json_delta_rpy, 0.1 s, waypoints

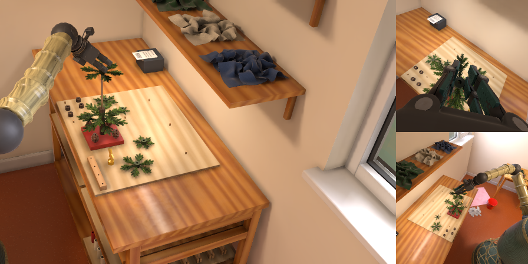R 734 102 1182, 54 45 -71, 64 -77 0, 21. Camera 699 -1456 2084, 21 77 -61, 98 -18 12

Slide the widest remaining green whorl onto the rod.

{"arm": {"position": {"x": -0.4, "y": 0.3, "z": -27.7}, "rotation": {"roll": 0.3, "pitch": -0.1, "yaw": 0.1}, "grip": 0.00}}
